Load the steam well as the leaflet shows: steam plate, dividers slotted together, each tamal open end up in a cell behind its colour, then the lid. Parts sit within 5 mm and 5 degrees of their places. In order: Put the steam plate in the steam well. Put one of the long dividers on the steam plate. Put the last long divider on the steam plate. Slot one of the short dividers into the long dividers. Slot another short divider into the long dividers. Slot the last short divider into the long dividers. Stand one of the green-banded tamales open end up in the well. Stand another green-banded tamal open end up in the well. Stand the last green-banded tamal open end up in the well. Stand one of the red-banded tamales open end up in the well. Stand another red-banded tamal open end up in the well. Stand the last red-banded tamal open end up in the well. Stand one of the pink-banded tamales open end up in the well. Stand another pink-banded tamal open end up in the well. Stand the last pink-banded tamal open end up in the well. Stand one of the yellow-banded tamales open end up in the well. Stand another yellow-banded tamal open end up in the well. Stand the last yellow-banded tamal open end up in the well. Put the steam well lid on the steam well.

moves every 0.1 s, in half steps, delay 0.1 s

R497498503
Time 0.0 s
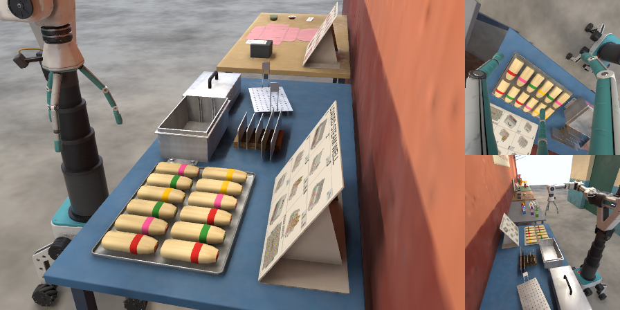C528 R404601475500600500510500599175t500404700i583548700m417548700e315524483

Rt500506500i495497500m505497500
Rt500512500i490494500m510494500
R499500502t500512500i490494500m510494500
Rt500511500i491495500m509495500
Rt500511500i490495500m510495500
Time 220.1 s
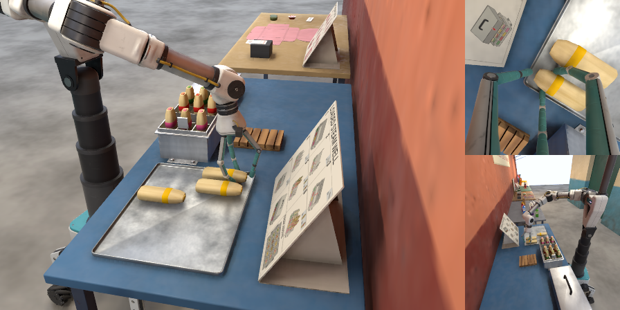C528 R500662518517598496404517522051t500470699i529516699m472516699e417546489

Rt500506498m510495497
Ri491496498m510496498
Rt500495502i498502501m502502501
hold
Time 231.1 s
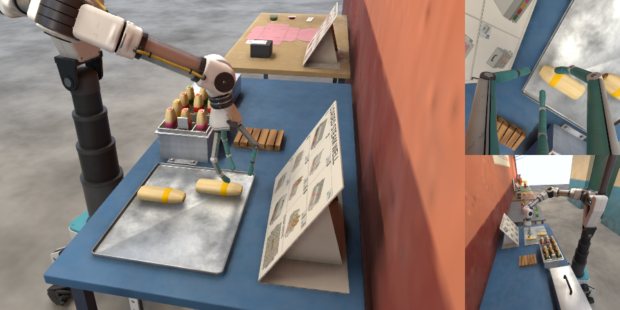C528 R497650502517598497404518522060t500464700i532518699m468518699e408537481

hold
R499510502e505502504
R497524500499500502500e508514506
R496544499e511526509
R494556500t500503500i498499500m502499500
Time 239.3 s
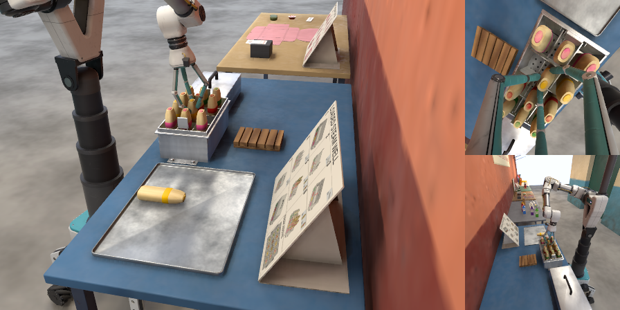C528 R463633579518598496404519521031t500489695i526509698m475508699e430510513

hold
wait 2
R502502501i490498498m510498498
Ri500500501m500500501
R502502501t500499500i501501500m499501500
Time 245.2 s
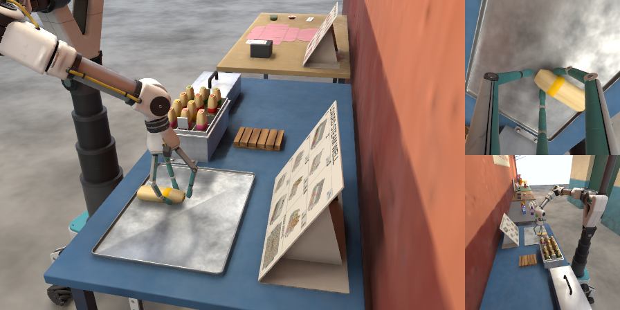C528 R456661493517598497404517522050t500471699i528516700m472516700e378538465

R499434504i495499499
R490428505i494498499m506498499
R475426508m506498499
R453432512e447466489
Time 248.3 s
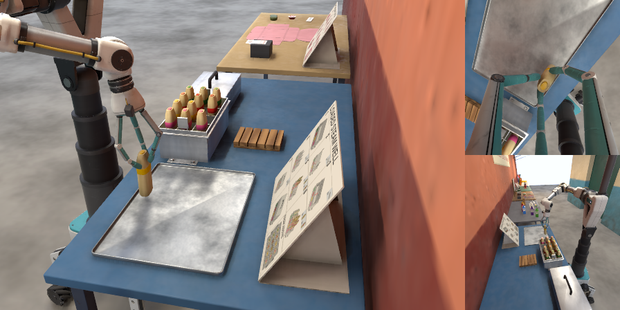C528 R436635498517598497404518522031t500489695i525508699m473509699e353531460

R534422568i481496495
R545414589498500499500
R549412600
R551416607
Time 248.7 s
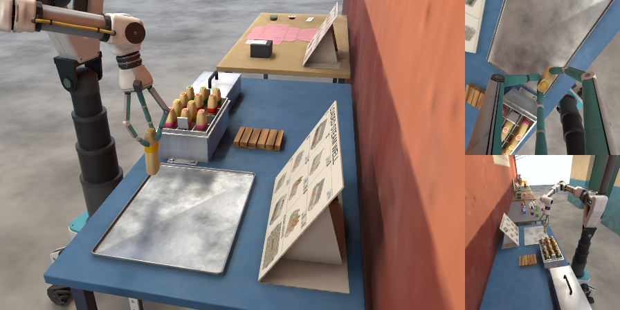C528 R442623509518598496404518522031t500489695i525508699m473509699e360525461

R552420608e598450533
R554424609e601448542
R555426611e600448549
R556432613e599456553
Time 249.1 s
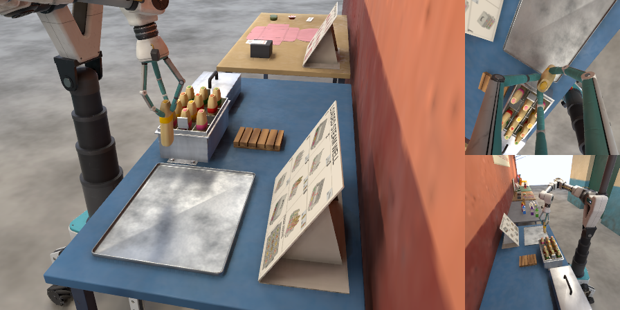C528 R451610527518598496404518522031t500489695i525508699m473509699e378516467

R557436615e597456562
R557442617e597464568
R559450619498500499500e597468575
R561460623e597478580
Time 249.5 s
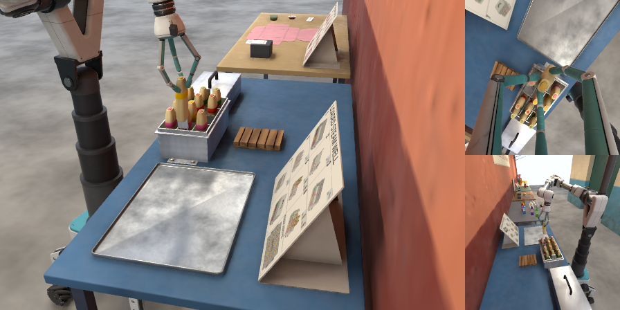C528 R461600546518598496404518522031t500489695i525508699m473509699e396508478

R561474623e593480588
R559498619
R554524609
R541554588
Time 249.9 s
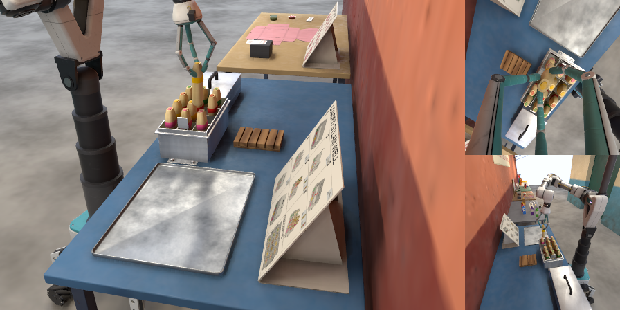C528 R473597568518598495404518522031t500489695i525508699m473509699e417505497

R529576562
R515576534
R507562516
R500534506
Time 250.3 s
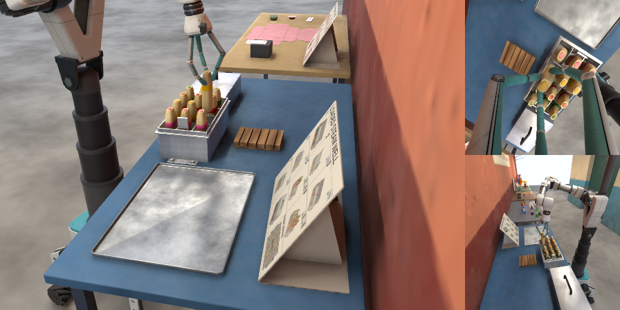C528 R477608575518598495404518522031t500489695i525508699m473509699e424510503

hold
R497502503500500497500
hold
hold
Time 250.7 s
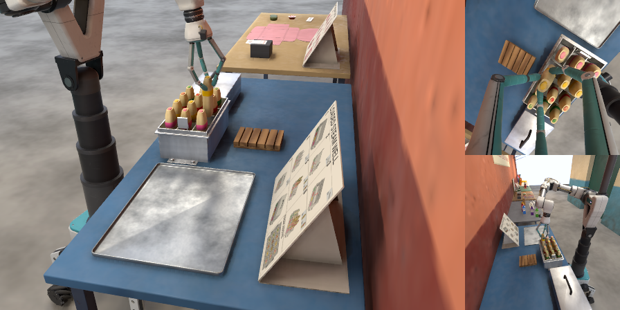C528 R477612575519598495404520522031t500489695i525508699m473509699e425512504

hold
R493522505502502501500
R489550507
R489582507502504501500
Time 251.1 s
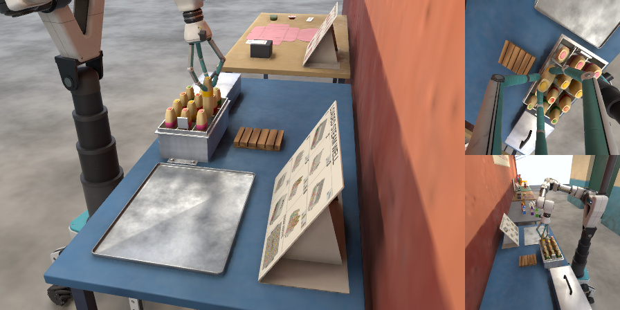C528 R477613576519598495405519523031t500489695i525508699m473509699e425513504

R493596505e519550511
R496590505
R497574503
R497550503
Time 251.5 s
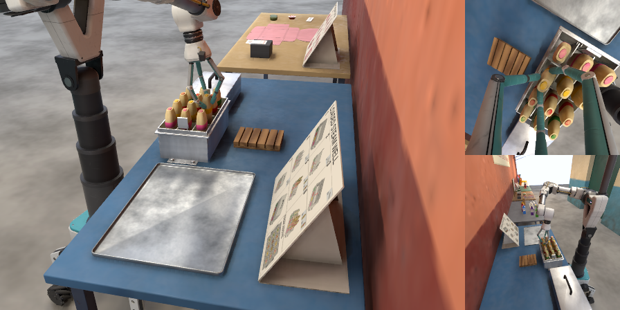C528 R475629576518598496405519524031t500489695i525508699m473509699e428520505

R500530503
hold
hold
R497502503
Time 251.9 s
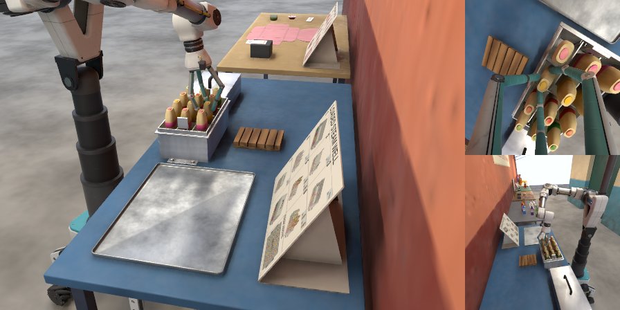C528 R476634576518598496405519524031t500489695i525507699m473508698e429524506

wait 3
R502502501i490498498m510498498
Ri500500501m500500501
Rt500499500i501501500m499501500
Rt500498500i501501500m499501500
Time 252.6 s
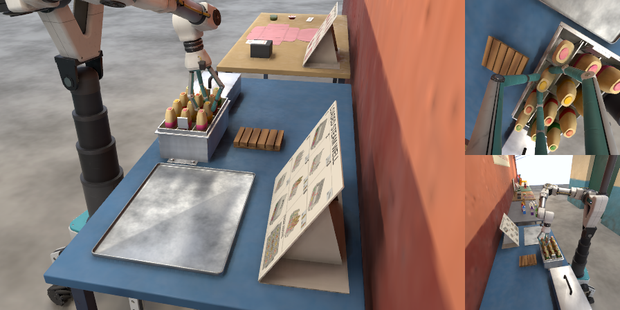C528 R476634576519598496405519524032t500489695i526507699m473508699e429525506

R502500501t500497500i501502499m499502499
Rt500497500i502502500m498502500
Rt500485502i506508500m494507500
R500496503t500483503i505508501m494509501
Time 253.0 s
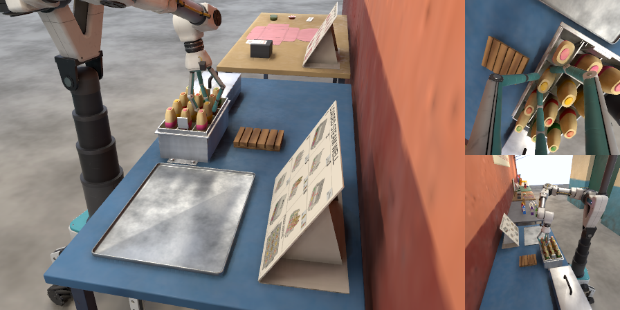C528 R476634576518598496405519524039t500485695i529509699m470510698e429525506

R497478503t500486503i502506501m498507501
R497458503t500493502i498502501m502502501
R500436503500506503500m504499500
R500428503500514506500t500498501
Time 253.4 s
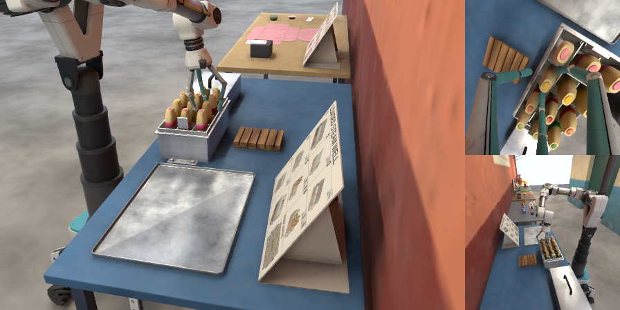C528 R476631576519598496405519524058t500467699i531517700m467518700e429522505

R502438504499526510500i499501500
R502456504500536513500m501500500
R502470504500542516500
R503478505500544516500
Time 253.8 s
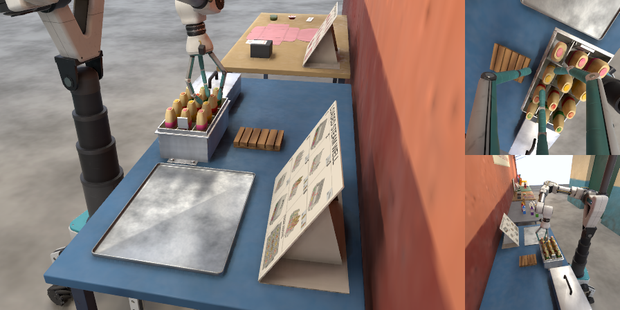C528 R476622576513599494408515535057t500465700i530518700m469517699e428519506

R503478503501544517500
R502478504500542516500e508498515
R502478504500542516500e508500515
R502480504500540516500e508500515
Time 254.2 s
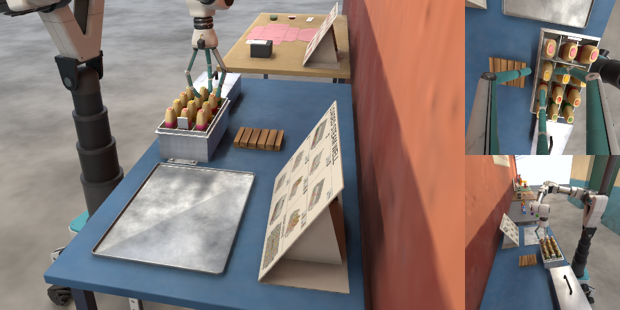C528 R476618576502600493419506558057t500465700i530518700m469517699e430519509

R502484501501532511500e503502505
R502488501501522508500
R499494502499512504500
hold
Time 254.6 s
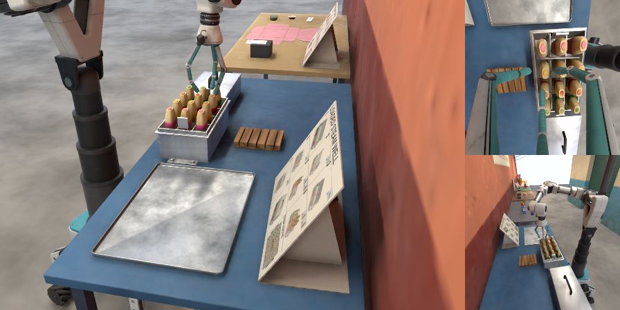C528 R475615576493600493431500573057t500465700i530518700m469517699e431518511

hold
R500498503500500500500
hold
hold
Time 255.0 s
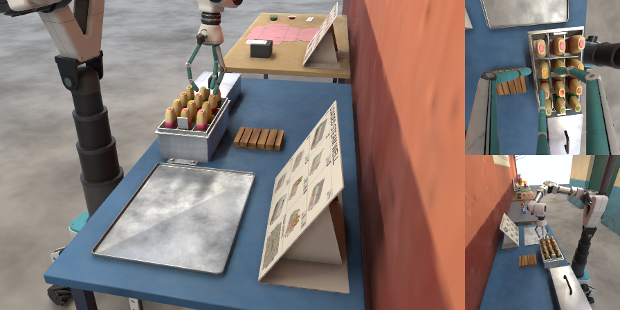C528 R475615576492599493433500575057t500465700i530518700m469517699e431518511

B500500503
B500500512
B500501525
B499503539
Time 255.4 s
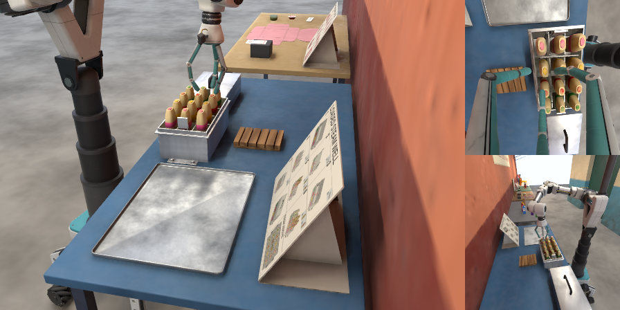C528 R476615578492599493432500573057t500465700i530518700m469517699e432518512

B499504552
B499504563
B499504571
B498505576
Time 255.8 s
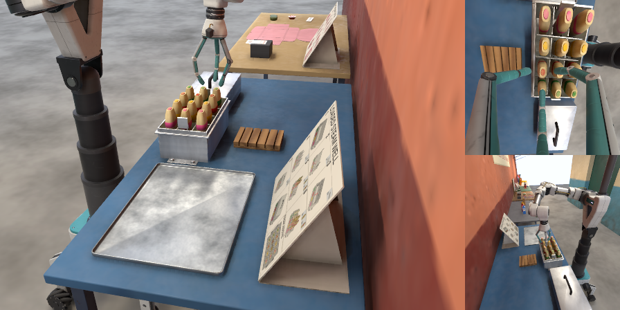C528 R479615597493599492421500562057t500465700i530518700m469517699e445518524

R497498500 B498505579
B498505580
B499504579
B499504574
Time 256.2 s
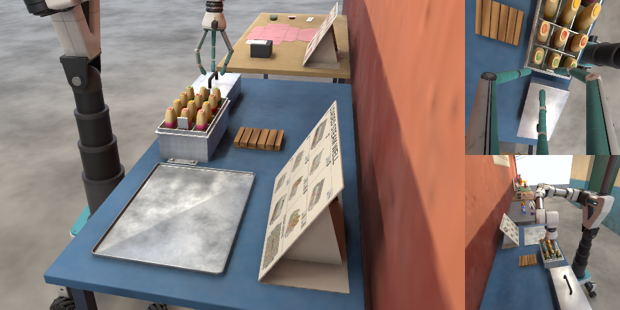C528 R477615624495599491410500543057t500465700i530518700m469517699e460518545

B499504566
B499504556
B499503544
B499502532
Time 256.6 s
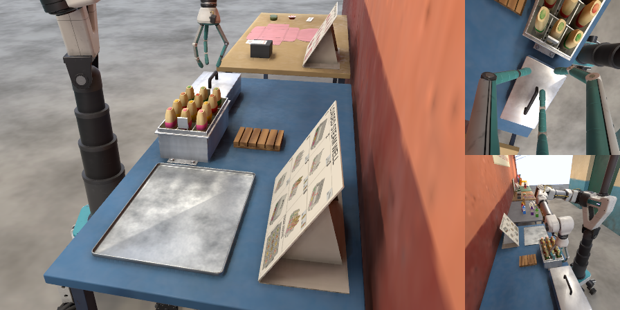C528 R472615646497599490403500526057t500465700i530518700m469517699e470518565

B499501518
hold
hold
hold
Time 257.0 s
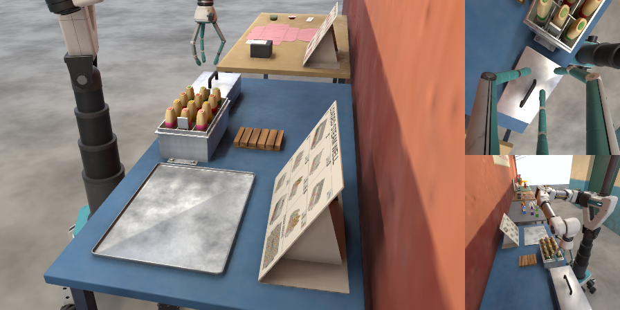C528 R470615651498599490402500521057t500465700i530518700m469517699e472518572

hold
hold
hold
R498504512t500506500i495497500m505498500
R500510524501500498500t500511500i490494500m509495500
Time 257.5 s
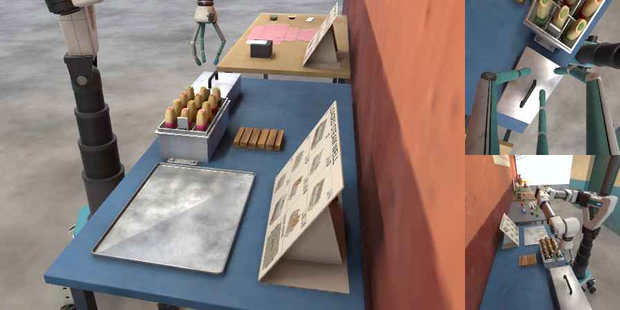C528 R470615650497599490402500521057t500465700i530518700m469517699e472518572

R504522548504500498500t500503499i496497499m504498499
R507532569507502498500t500508498i489494497m510494498
R507542587510502498500t500503500i498498500m503498500
R509546597511502496500m502499501
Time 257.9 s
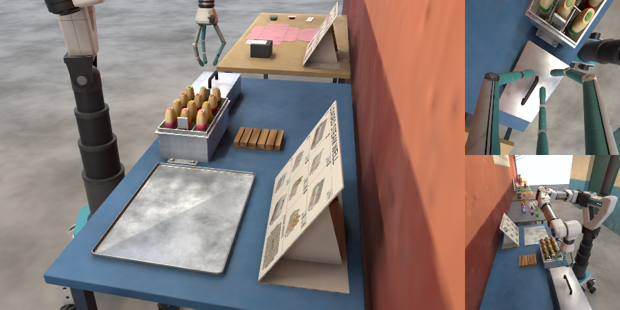C528 R471618657498600492402500522038t500474699i521512699m478513698e472521577

R508546599511500496500t500503499i495497499m504498499
R509542592511500496500t500500501i500501500m500500501
R506532570t500499501
R504522548t500498501
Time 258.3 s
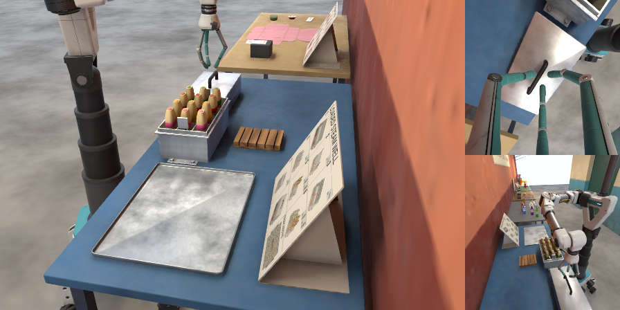C528 R473626673499600497402500522028t500478699i516509698m482510698e470529589

R501510527504500498500
hold
hold
hold
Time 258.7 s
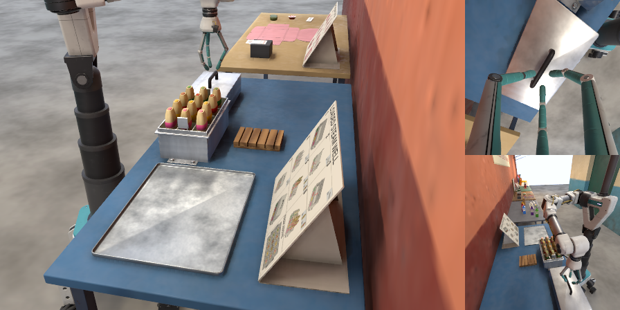C528 R474629679500600500402500522033t500477700i520512699m480512700e469532594

R500510497
R498524496
R498544493
R500552494
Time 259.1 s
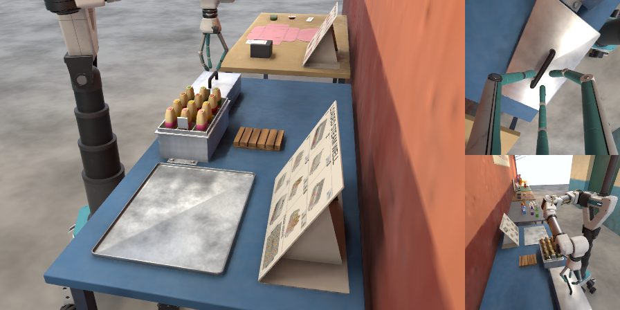C528 R474631679500600500402500522033t500477700i520512699m480512700e469533593

R498550496
R497538500
R497522500
hold
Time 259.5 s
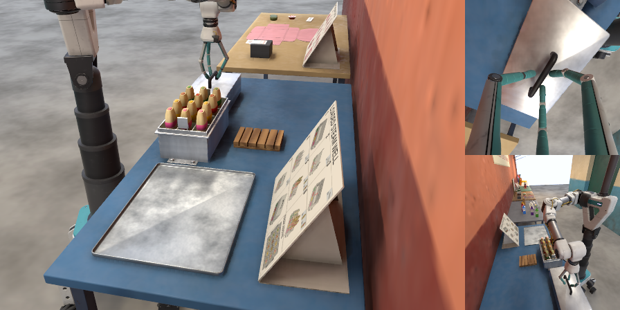C528 R474639678500600500403500522033t500477700i520512699m480512700e469537594

hold
R499498502t500503500i499499501m503498500
Rt500506500i497498501m505497500
Ri496497500m505497500
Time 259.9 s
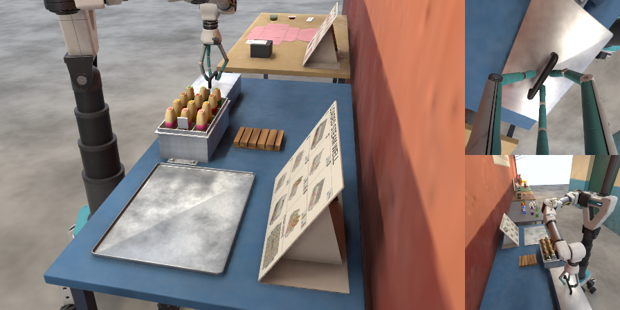C528 R474641678500600500402500522030t500479700i519511700m482511700e469538594

Rt500506500i495497500m505497500
Rt500506500i495497500m505497500
Rt500506500i495497500m505497500
Rt500506500i495497500m505497500
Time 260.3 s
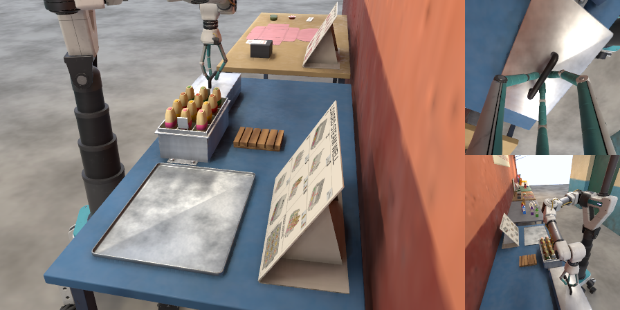C528 R474640678500600500402500522015t500487700i513508700m489507700e469538594

Rt500506500i495497500m505497500
Rt500501500i495497500m505497500
Ri494497499m506496499
Ri494496499
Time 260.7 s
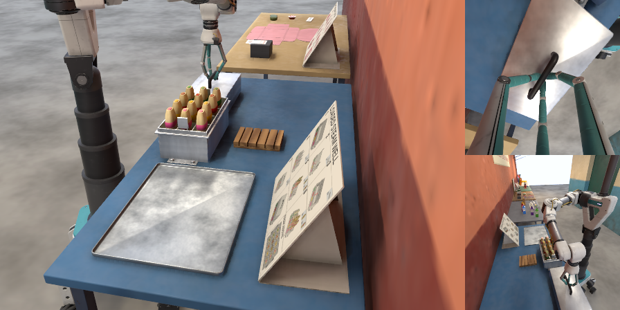C528 R474640678500600500402500522005t500489700i507505700m494504700e469538594

Rt500506498i495496497m506496497
Rt500514495i487491493m514491493
Rt500520492i479487489m522486488
Rt500521491i477486488m524485487
Rm523486488
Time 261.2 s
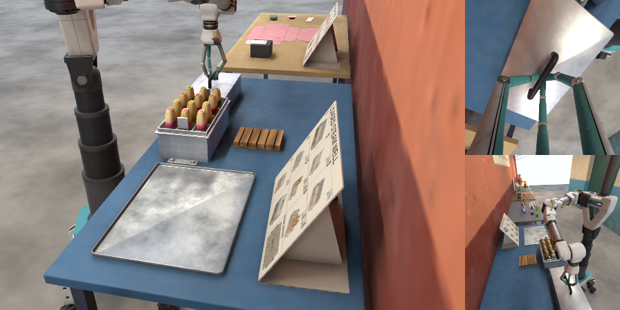C528 R474641678500600500402500522000t500492699i504503699m496503699e469539594

Rt500519492
hold
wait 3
R497492500
hold
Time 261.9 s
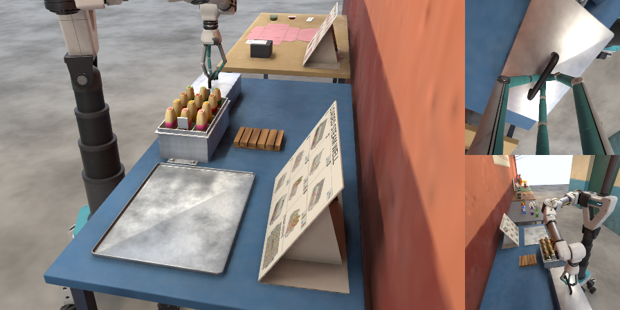C528 R474641678500600500402500522000t500493699i504503699m496503699e469539594

hold
hold
hold
R497486500
R497472500
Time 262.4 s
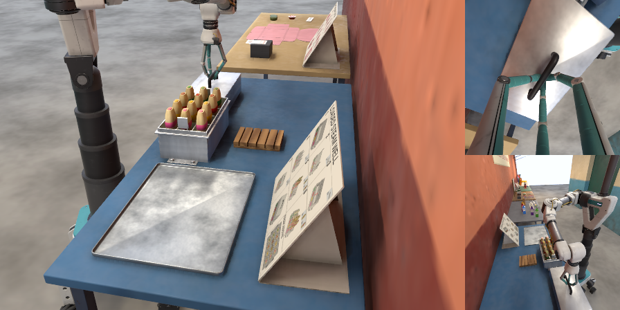C528 R474640678500600500402500522000t500493699i504503699m496503699e469538594

R496446499
R496420499
R495396493
R495382488
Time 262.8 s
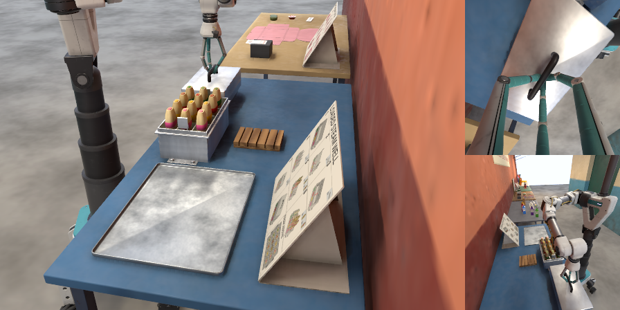C528 R474632678500600500402500522000t500493699i504503699m496503699e469534593

R494378476
R493378468
R491384455
R488390443
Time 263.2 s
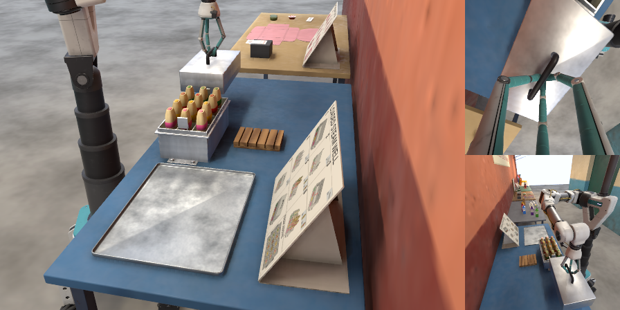C528 R473612674500600500403500522000t500493699i504503699m496503699e470523587

R486404425
R484416410e503444410
R482434398e501452401
R483450391
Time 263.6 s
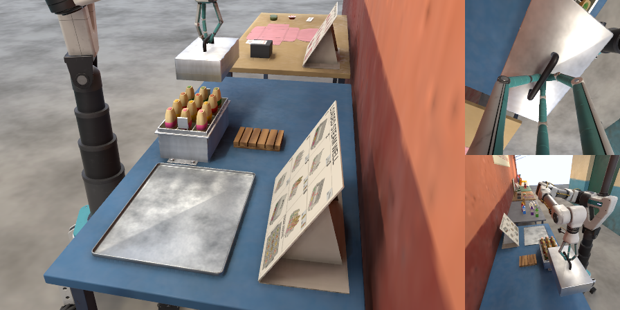C528 R471597661500600501403500522000t500493699i504504699m496503699e471513575

R482468385
R482480382
R481490381
R479498382
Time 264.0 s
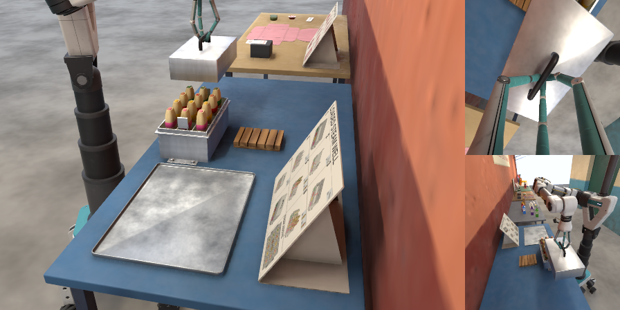C528 R469592642500600501402500522000t500493699i504503699m496503699e470507555

R479504382
R482508382
R482510382e468510381
R482510382e461512382
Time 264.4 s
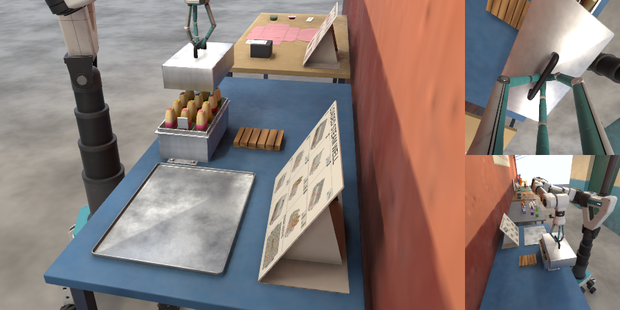C528 R466594619500600501403500522000t500493699i504503699m496503699e466508530

R479510382e454516382
R478508384e447520381
R482506392e443520388
R484500405
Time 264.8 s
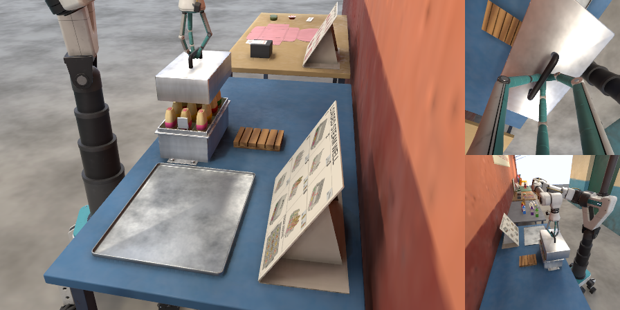C528 R463596599500600501402500522000t500493699i504503699m496503699e457511511

R486496427
R489494451
R494494476
hold
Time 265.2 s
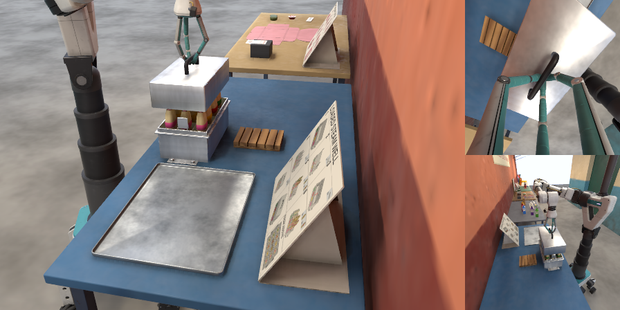C528 R461596588500600501402500522000t500493699i504503699m496503699e451513501

hold
hold
hold
hold
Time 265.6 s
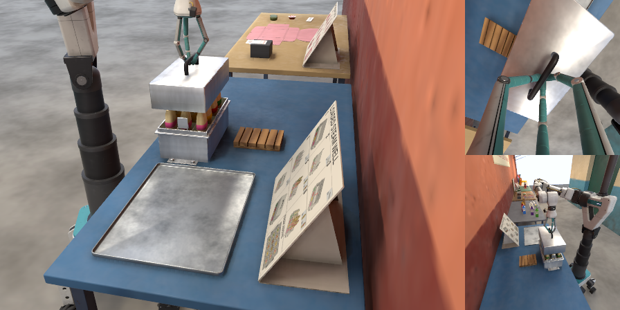C528 R461596588500600500402500522000t500493699i504503699m496503699e451513501

R497496503
hold
hold
R500508503
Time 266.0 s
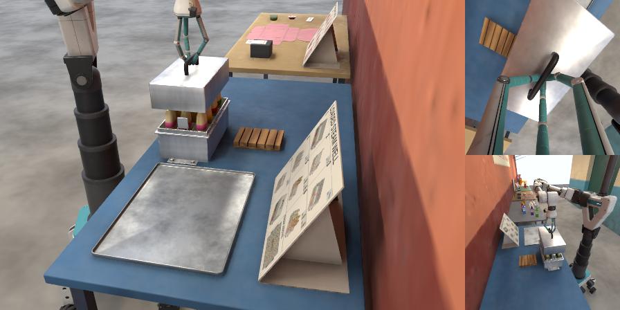C528 R461596588500600500402500522000t500493699i504503699m496503699e451513501

R500520503
R500540503500498500500
R500554503
R497564503
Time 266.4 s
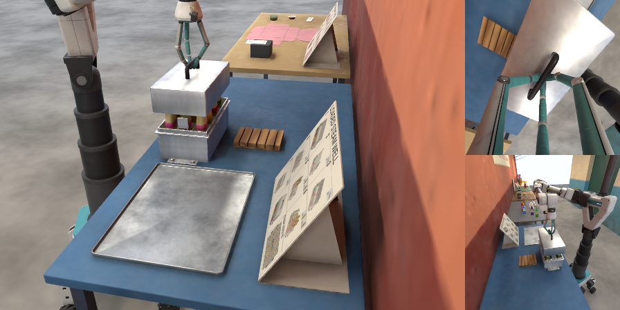C528 R462601588500600500402500522000t500493699i504503699m496503699e452515501

R499564502e505528497
R497554503e504522498
R497542503e503518497
R497530503e501516496
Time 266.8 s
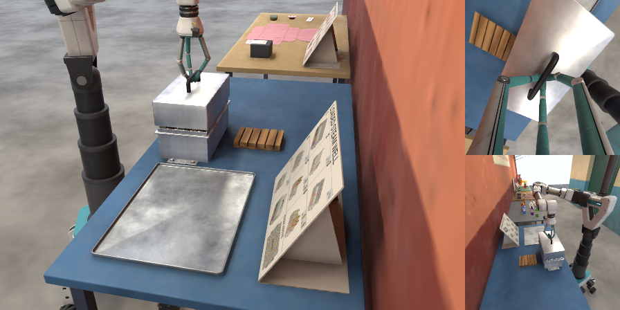C528 R462612588499600500402499521000t500493699i504503699m496503699e454520502

R497520503e500512494
R496514502e498510496
R496508502e497506495
hold
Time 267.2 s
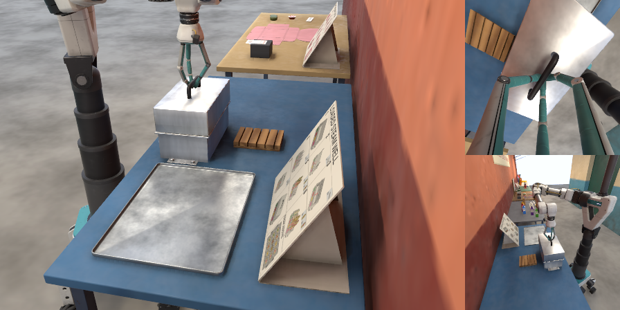C528 R462617588499600500402499521000t500493698i504503699m496503699e455522503

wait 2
Rt500515494i482488491m519488490
Rt500503498i495496496m506496496
Rt500489501i510505500m490505500
Rt500485501i515508501m485508501
R499496502t500485502i514507502m486508502
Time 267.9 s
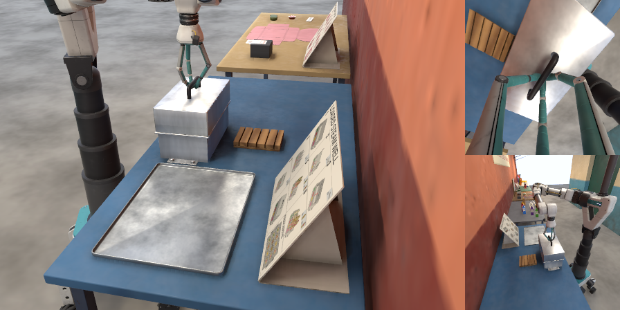C528 R462617588500600500402500521009t500487699i509506698m492505698e455522503

Rt500494501m492504501
Rt500499500
Rm499500500
hold
R497494503
R497484503
